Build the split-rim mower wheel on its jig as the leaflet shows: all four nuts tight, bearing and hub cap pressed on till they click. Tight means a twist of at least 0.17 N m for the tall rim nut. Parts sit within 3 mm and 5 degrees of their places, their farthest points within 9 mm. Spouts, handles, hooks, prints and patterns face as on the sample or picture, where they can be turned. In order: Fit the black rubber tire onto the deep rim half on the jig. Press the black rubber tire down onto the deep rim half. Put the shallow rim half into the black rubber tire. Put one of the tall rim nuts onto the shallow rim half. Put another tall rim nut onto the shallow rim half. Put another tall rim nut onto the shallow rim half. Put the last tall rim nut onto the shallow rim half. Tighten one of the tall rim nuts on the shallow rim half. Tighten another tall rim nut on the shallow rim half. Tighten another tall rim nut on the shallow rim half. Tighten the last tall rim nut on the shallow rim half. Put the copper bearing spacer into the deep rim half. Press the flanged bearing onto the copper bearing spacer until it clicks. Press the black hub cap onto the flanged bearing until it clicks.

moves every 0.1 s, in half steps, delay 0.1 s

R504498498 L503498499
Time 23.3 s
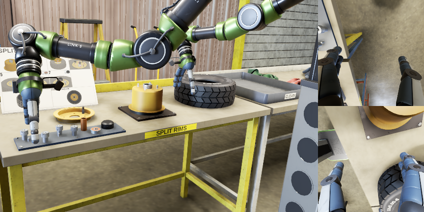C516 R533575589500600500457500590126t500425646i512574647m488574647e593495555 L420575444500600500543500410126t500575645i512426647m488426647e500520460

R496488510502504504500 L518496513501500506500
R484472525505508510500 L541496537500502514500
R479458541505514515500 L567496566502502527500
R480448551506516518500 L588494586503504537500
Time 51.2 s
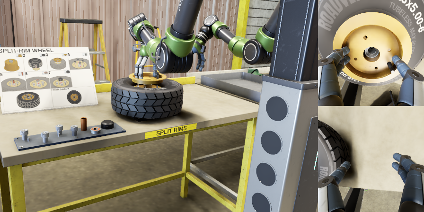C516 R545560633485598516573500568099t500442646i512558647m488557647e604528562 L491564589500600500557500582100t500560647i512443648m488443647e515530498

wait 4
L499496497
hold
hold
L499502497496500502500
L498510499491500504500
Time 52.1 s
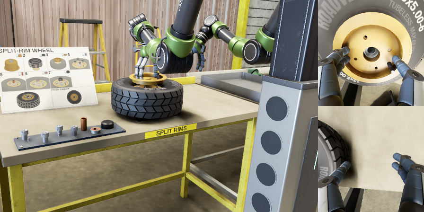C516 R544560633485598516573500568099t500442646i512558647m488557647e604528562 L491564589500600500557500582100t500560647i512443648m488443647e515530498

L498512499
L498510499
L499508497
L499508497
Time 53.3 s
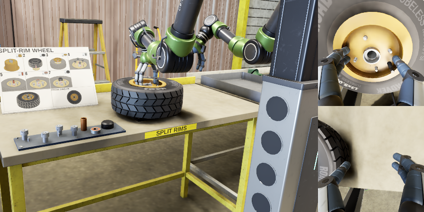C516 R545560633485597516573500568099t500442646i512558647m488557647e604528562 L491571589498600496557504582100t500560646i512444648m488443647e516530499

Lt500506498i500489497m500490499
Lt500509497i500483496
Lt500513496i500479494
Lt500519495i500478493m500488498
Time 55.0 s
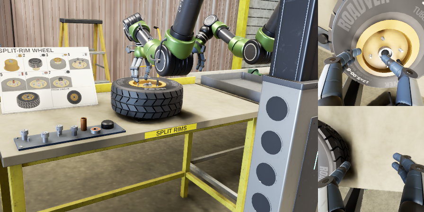C516 R544560633485598516573500568099t500442646i512558647m488557647e604528562 L483564579499600496551504586052t500531646i512470647m488454647e515532494

L415494383502474501500t500493498i500506499m500506500
L417500384500474500500t500480493i500515496m500518498
L416502386500474500500t500499500i500501500m500507500
L416508386502474501500i500497501m500510500
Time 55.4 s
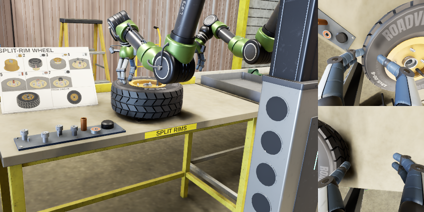C516 R544560633485598516573500568099t500442646i512558647m488557647e604528562 L469563560499600498537502593030t500519642i512480645m488463646e515535483

L417510384502474501500t500505502i500496501m500502500
L418516385502474501500t500504501i500497501m500510500
L418520385499474502500
L417526387499476502500
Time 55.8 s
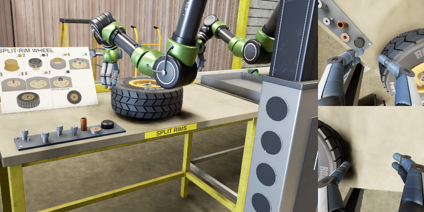C516 R544560633485598516573500568099t500442646i512558647m488557647e604528562 L455565541500600499523501597036t500525645i512476646m488470646e516537475

L419530388500476500500i500499500
L421538389502476501500
L421546392502474501500
L427560398501476503500
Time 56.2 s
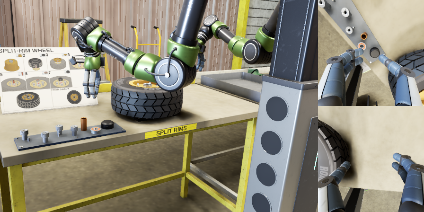C516 R544560633485598516573500568099t500442646i512558647m488557647e604528562 L442570523500600500509500600035t500527645i512475646m488474646e516537470

L433576407500476500500
L446586424500480500500
L462588448500484500500
L479572470499490502500
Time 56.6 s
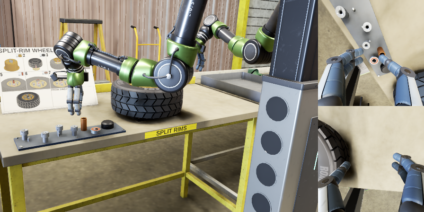C516 R544560633485598516573500568099t500442646i512558647m488557647e604528562 L431583508501600500496500600036t500527645i512474646m488474646e515537467

L492544486
hold
hold
hold
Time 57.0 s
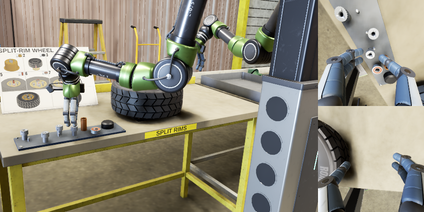C516 R544560633485598516573500568099t500442646i512558647m488557647e604528562 L429591505500600500493500600036t500527645i512474646m488474646e514537467

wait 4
L502498501
hold
hold
hold
L504514498502498501500t500497500i500504500m500504500
L507526497t500496500i500505500
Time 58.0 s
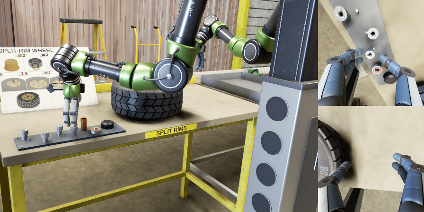C516 R544560633485598516573500568099t500442646i512558647m488557647e604528562 L429591506500600500493500600036t500527645i512474646m488474646e515537467

L507534497t500496500m500504500
L506530499t500496500i500505500m500504500
L503520499t500496500i500505500m500504500
Lt500496500i500505500m500504500
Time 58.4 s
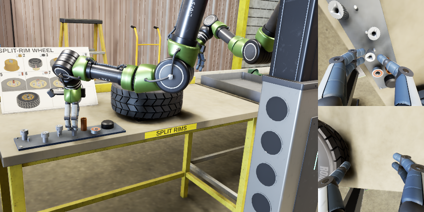C516 R544560633485598516573500568099t500442646i512558647m488557647e604528562 L430595505499600500492500600027t500523645i512479646m488479646e516537466

Lt500496500i500505500m500504500
Lt500496500i500505500m500504500
Lt500501500i500505500m500504500
Lt500499499i500501499m500501499
